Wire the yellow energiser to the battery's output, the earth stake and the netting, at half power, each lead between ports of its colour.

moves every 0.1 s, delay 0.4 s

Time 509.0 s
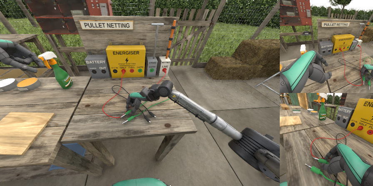C544 R488602322463587467434500576004t516533625i516560626m506544575r490540566l478539560e589580271 L406545331564576502503500400011t515472624i515435625m506456574r490460566l479461560e369535225 E495532

Rt500519493m500500497r500500497
Ri503484494m500500497l500500498
Rm500500497r499500497l500500498
hold
Rm500500497r500500497l500501498
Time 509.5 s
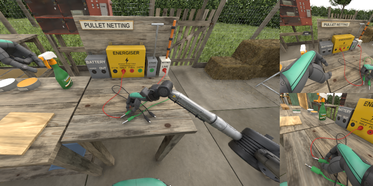C544 R488602322463587467434500576001t517535625i516558625m506544571r491540563l479539557e589580271 L406545331564576502503500400011t515472624i515435625m506456574r490460566l479461560e369535225 E495532

R500499500
R500493499m500500497r500501498l500501498
R500485500499503500500t501517494i502485494m500500497r500501498l500501498
R502479500498507499500t502511496i501489496
R503477500497511498500t502508498i500493498m500501498r500501499
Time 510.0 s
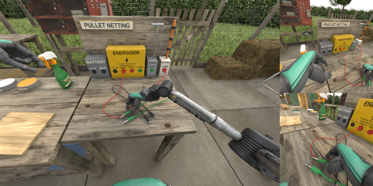C544 R488602322463587467434500576001t517535625i517559625m506544568r490540559l479540554e589580271 L406545331564576502503500400011t515472624i515435625m506456574r490460566l479461560e369535225 E495532

R504477501497515498500r499502499
R505477502496518498500e499497504
R506478503495519498500t501511497i501490497e497497505
R508479505495518498500t502512496i502488496e497495506
R509480509495518498500t502514495i503486495
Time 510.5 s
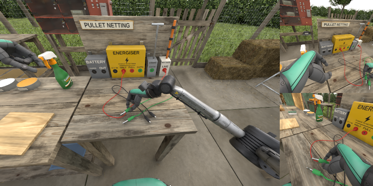C544 R489593322460586469444504583002t516535625i516559625m506545563r490542557l478541552e590577273 L406544331564576502503500400011t515472624i515435625m506456574r490460566l479461560e369535225 E495532

R510484511494518498500
R511487514495518499500t501508497i501491497l500501499
R511491516495519500500t501507498i500492497
R511493518495519500500
R510495519495518500500l501499501
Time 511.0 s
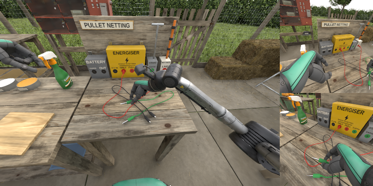C544 R493582325454585476476513596002t516536624i517559625m506545563r490543556l478541551e589574276 L406545331564576502503500400011t515472624i515435625m506456574r490460566l479461560e369535225 E495532

R509497519495518500500t501509498i501493498m500499501
R509499519494518501500
R509501520495518501500e491501505
R508501520495518501500
R507502520495519502500i501492498
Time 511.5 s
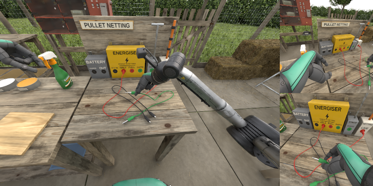C544 R499578335447584485509523597003t517534625i516559625m506545563r490543556l478542551e587572280 L406545331564576502503500400011t515472624i515435625m506456574r490460566l479461560e369535225 E495532

R506503520496519502500
R506505520496518502500
R504505520496518503500
R504506520496519503500
R503506520496519503500e492494507
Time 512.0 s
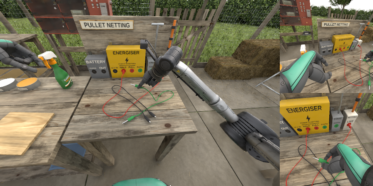C544 R503579346441581497540533585002t517535625i516560626m507544564r490543556l478541552e582572282 L406545331564576502503500400011t515472624i515435625m506456574r490460566l479461560e369534225 E495532

R502506520497518504500e493493507
R501506520497518504500e493492508
R501508519497518504500e492491508
R501507520497519504500e490492507
R500507520498519504500e490491508
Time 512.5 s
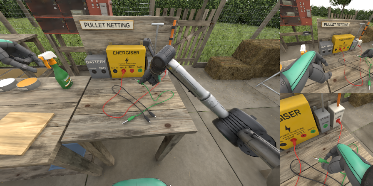C544 R505582357438578512564541564002t517535625i515560626m507544564r490543556l478541552e577570286 L406545331564576502503500400011t515472624i515435625m506456574r490460566l479461560e369534225 E495532

R499508519498518505500e489492508
R499507519498518505500
R498506519499518505500e485493507
R498506519499519505500e486490508
R498504517499516504500i502489496
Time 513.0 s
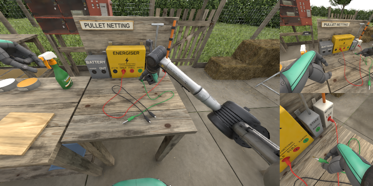C544 R506586369439574529578550537002t517535625i515560626m507544564r490543556l478541552e572565290 L406545331564576502503500400011t515472624i515435625m506456574r490460566l479461560e369535225 E495532

R498502513500512503500t500507498i501491497
R499500508501507502500
hold
hold
hold
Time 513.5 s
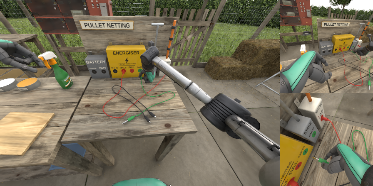C544 R505589379444570545581557513002t517535625i516560626m507544564r490543556l478541552e566562293 L406545331564576502503500400011t515472624i515435625m506456574r490460566l479461560e369535225 E495532

hold
R502501506499500500500
R503501513
R501500514499499500500
R499500511
R499500508
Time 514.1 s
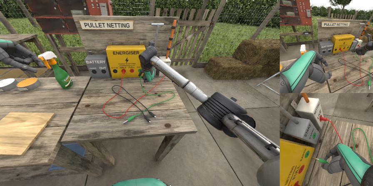C544 R505589381446568549581559508002t517535625i516559625m507544564r490543556l478541552e564562294 L406545331564576502503500400011t515472624i515435625m506456574r490460566l479461560e369535225 E495532

R499499506
R499499506
R500499506
R500499504
hold
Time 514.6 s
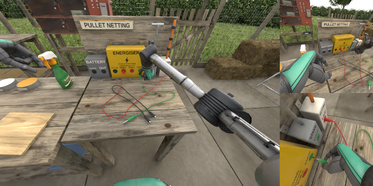C544 R506590388445569547581559508002t517535625i516559625m507544564r490543556l478541552e559558296 L406545331564576502503500400011t515472624i515435625m506456574r490460566l479461560e369535225 E495532

hold
hold
R500500502t501513496i502487496r500500501e501494502
R500500505t501518493i503482493e500490503
R500499508r500500499e496489504
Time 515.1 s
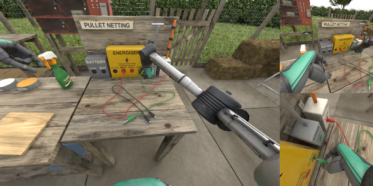C544 R506589390445569548581559508002t517535625i516559625m507544564r490543556l478541552e558557296 L406545331564576502503500400011t515472624i515435625m506456574r490460566l479461560e369535225 E495532

R499499509500499500500t502519494i503481493m500501499r500500499l500500499e493491503
R499499507t504522492i504478491
Rt506525489i505474488
R500500502t508529487i506471485
R501500501t508532485i507468483e504497501
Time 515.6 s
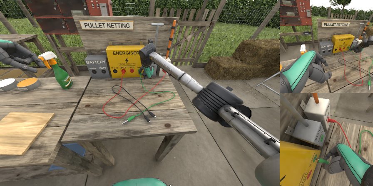C544 R506589392445569547581559508001t514536624i516559625m507545563r490543556l478541551e557553298 L406545331564576502503500400011t515472624i515435625m506456574r490460566l479461560e369535225 E495532

Rt508535482i507465480
R500500501t508537480i508464479
Rt508535481i507468481
Rt503531482
hold
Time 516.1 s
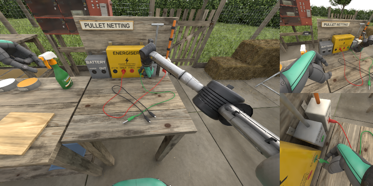C544 R506589392445569547581558508000t515538624i516555624m507545563r490543556l478541551e558552298 L406545331564576502503500400011t515472624i515435625m506456574r490460566l479461560e369535225 E495532

R499500500t501522489i504478489m500500502r500499502l501499501
R500498500t499503498i501495498m500498506r500499504l501499505
Rt498489501i499508501m500497508r500499506l501497506
R500500500t498486502i498511501m500499508r500499504l500499506
Ri498510502r500500502
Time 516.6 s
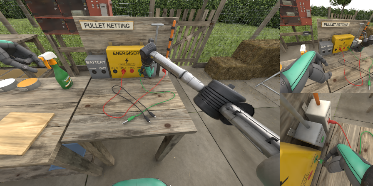C544 R506589392445569547581559508000t517542623i517554624m507545563r490542556l478541551e558552298 L406545331564576502503500400011t515472624i515435625m506456574r490460566l479461560e369535225 E495532

R500500499m500500502r500500502l500501503
R499503495499501500500m500500502r500500502l501500502
R498506491498501500500r500500502
R498506489498501500500r500500502
R500504490
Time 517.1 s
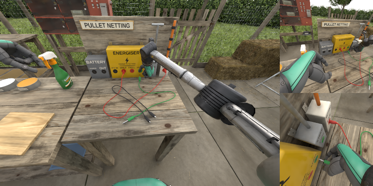C544 R506588392445569547581559508008t515530624i515564626m507543573r490541563l478539559e558552298 L406545331564576502503500400011t515472624i515435625m506456574r490460566l479461560e369535225 E495532

R500501493499501500500r500499501
R500500497r500499501
hold
hold
R506493497t500499500i500501499 L509502499500502500500
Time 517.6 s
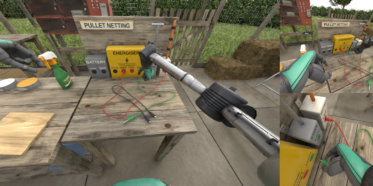C544 R506591388446570546581559505009t515529624i515565626m507543574r490541565l479539560e561554297 L406545331564576502503500400011t515472624i515435625m506456574r490460566l479461560e369535225 E495532

R512486493500499499500 L520505499500504501500
R516483490501496498500i500501500 L530507499500507501500
R518484489501492497500 L535508499500509501500
R522484488502488496500 L541511499500509501500
R525482486503485494500 L546513499500509501500
R526481485504483494500 L548513498500509501500
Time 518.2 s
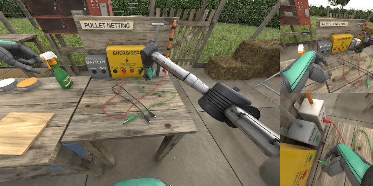C544 R509587385446571546581558506010t515528624i515565625m507543574r490540566l479539560e566554296 L412546330564577499499500400011t515472624i515435625m506456574r490460566l479461560e369537228 E495532

R526481485504482494500 L548514498500509502500
R526482484504482494500 L548514498501509502500
R526482484505483494500 L548514498501510501500
R526483484505483495500 L548515498500510501500
R527483485505483496500 L547515499500509501500
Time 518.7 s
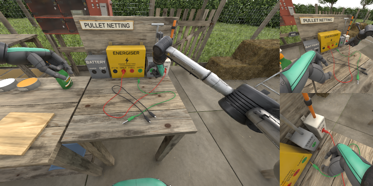C544 R521578378443574535582549529011t515528624i515566626m507543574r490540566l479539560e583552291 L435553329561578488482500402011t515472624i515435625m506456574r490460566l479461560e373548238 E495532

R527483485505482496500 L547516498501509501500e515513525
R526483484506482496500 L547517498501509501500
R526483484507483497500 L547517498501509501500
R527483484507483497500 L547517498501509501500
R527483484506482498500 L546519498501509501500
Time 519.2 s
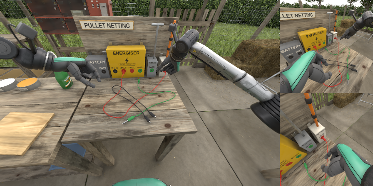C544 R535569368441577524572537558011t515528624i515566626m507543574r490540566l479539560e600549281 L460561327557580478465500406011t515472624i515435625m506456574r490460566l479461560e380557252 E495532

R527483484506482498500 L545521498500509501500
R526483484507482499500 L544522498501509501500
R526484484507483499500 L543523498501509501500
R527484483507483500500 L542526497501508501500
R527484483507482500500 L539529497501508501500
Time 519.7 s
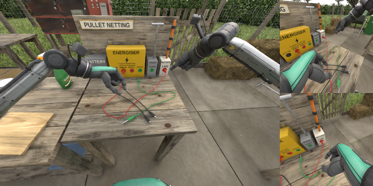C544 R548560359440579513551525582011t515528624i515566626m507543574r490540566l479539560e614544266 L485571325550581470449500414011t515472624i515435625m506456574r490460566l479461560e393565265 E495532

R527484484507482500500 L531531496501509500500
R526484484507482501500 L522529496501509500500e516508505
R523485485507482502500 L513523496501507500500
R520487487507482502500 L507515497501505501500
R516490490506485502500 L502508498
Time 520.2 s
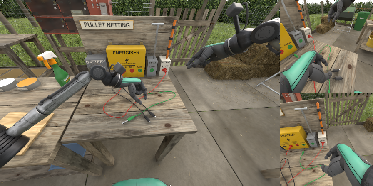C544 R562551349438578504522512597011t515528624i515566626m507543574r490540566l479539560e622538250 L507585323543582463435499424011t515472624i515435625m506456574r490460566l479461560e408571273 E495532

R512493493504490501500
R506497496502495501500
hold
R500500499500499500500
hold
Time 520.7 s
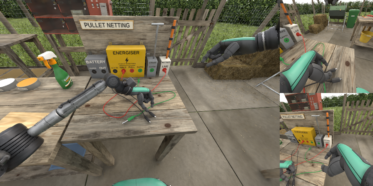C544 R573544342436577495493501600011t515528624i515566626m507543574r490540566l479539560e624534242 L512594321538583460428500431011t515472624i515435625m506456574r490460566l479461560e411573273 E495532

hold
L505504498
L508510496
L507516495
L504518497
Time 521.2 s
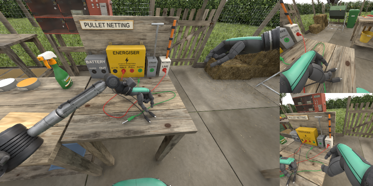C544 R574544341436577493489500599011t515528624i515566626m507543574r490540566l479539560e624534242 L512594321538583460428500431011t515472624i515435625m506456574r490460566l479461560e411573273 E495532

R499499500 L502516498500500499500
L500511499
L500505500
L500503500
Lt498500500
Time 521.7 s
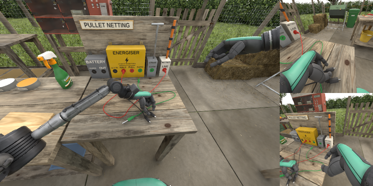C544 R574544341436577493489500599011t515528624i515566626m507543574r490540566l479539560e624534242 L515600319538583460428500431011t515472624i515435625m506456574r490460566l479461560e412576272 E495532

hold
Lt498498500i500502500
Lt498495500i500504500
hold
Lt498494500i500505500
Lt498494499i500504500
Lt498493499i501505500
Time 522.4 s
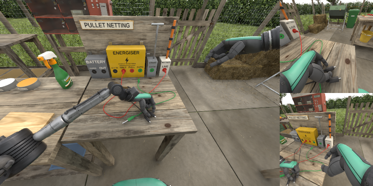C544 R574544342436577493489500599011t515528624i515566626m507543574r490540566l479539560e624534242 L515602319539583460428500431011t517472624i515435625m506456574r490460566l479461560e413577272 E495532

Lt498493499i501505500
Lt498493498i501505498l500500499
Lt499487496i502511496m501500497r500500497l500500497
Lt500482493i503516493
Lm500500497r500500497l501500497
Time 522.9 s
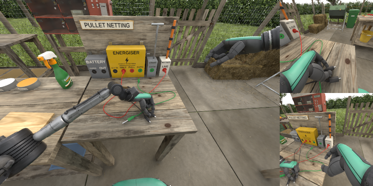C544 R574544342436577493489500599011t515528624i515566626m507543574r490540566l479539560e624534242 L515602319539583460428500431004t517468625i516441626m506457574r490460566l479461560e413577272 E495532

Lt499482494i502517493m500500497r500500497l501499498
Lm500500497l501499498
Lm500500497r500500497l500500498
hold
L500502500t500482494m500500497r500500497l500500498
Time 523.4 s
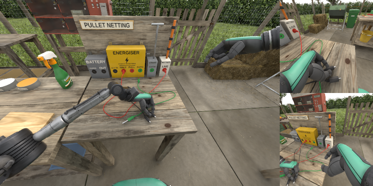C544 R574544342436577493489500599011t515528624i515566626m507543574r490540566l479539560e624534242 L515603319539583460428500431002t518466624i518442625m506456571r490460563l479461557e413577272 E495532

L499497500
L498491500
L496483502500496500500t500485495i502514495m500500497r499499498l500499498
L493479504500492500500t500490497i501509497
L488478507500487500500t500492498i501507498m500499498r499499499
